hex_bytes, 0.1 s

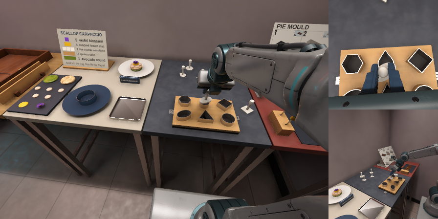R 173 362 448, 5 86 51, 99 0 -10, 16. Base. Camera 486, 0 72 69, 100 0 0

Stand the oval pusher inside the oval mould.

7787177BB7DE81681BFED800800800
